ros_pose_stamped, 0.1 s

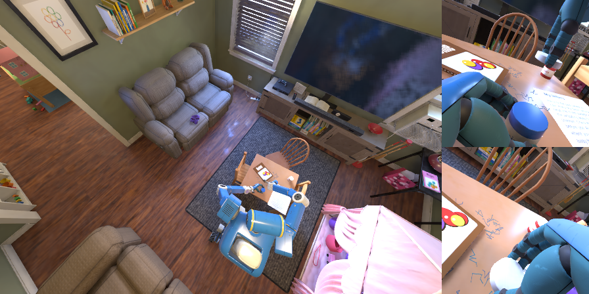R 574 -83 634, 0 0 -100, 88 -47 0, 40, tips 15 17 124, 22 72 125, 4 72 125. L 487 -31 547, 7 -91 -41, -100 -7 0, 40, tips 16 -17 125, 22 -71 125, 5 -72 125. Base. Camera -74 251 2292, 40 22 -89, 52 -86 3
right_pose: {position: {x: 0.5739, y: -0.0828, z: 0.6336}, orientation: {x: -0.858, y: -0.514, z: 0.001, w: 0.002}}
right_gripper: {position: 0.0402}
right_thumb: {thumb_x: 0.0153, thumb_y: 0.0169, thumb_z: 0.1243}
right_index: {index_x: 0.0217, index_y: 0.0724, index_z: 0.1255}
right_middle: {middle_x: 0.0036, middle_y: 0.0718, middle_z: 0.1255}
left_pose: {position: {x: 0.4870, y: -0.0310, z: 0.5466}, orientation: {x: 0.615, y: -0.572, z: 0.399, w: 0.369}}
left_gripper: {position: 0.0401}
left_thumb: {thumb_x: 0.0156, thumb_y: -0.0166, thumb_z: 0.1247}
left_index: {index_x: 0.0221, index_y: -0.0712, index_z: 0.1252}
left_middle: {middle_x: 0.0047, middle_y: -0.0720, middle_z: 0.1250}
base: {forward: 0.0000, left: 0.0000, turn_left: 0.000}

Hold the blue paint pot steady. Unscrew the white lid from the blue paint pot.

right_pose: {position: {x: 0.6214, y: -0.1075, z: 0.6294}, orientation: {x: -0.837, y: -0.548, z: 0.000, w: 0.001}}
right_gripper: {position: 0.0250}
right_thumb: {thumb_x: 0.0188, thumb_y: 0.0600, thumb_z: 0.1086}
right_index: {index_x: 0.0204, index_y: 0.0447, index_z: 0.1155}
right_middle: {middle_x: 0.0048, middle_y: 0.0563, middle_z: 0.1199}
left_pose: {position: {x: 0.4869, y: -0.0312, z: 0.5466}, orientation: {x: 0.615, y: -0.572, z: 0.399, w: 0.369}}
left_gripper: {position: 0.0253}
left_thumb: {thumb_x: 0.0185, thumb_y: -0.0604, thumb_z: 0.1087}
left_index: {index_x: 0.0203, index_y: -0.0448, index_z: 0.1160}
left_middle: {middle_x: 0.0049, middle_y: -0.0561, middle_z: 0.1200}
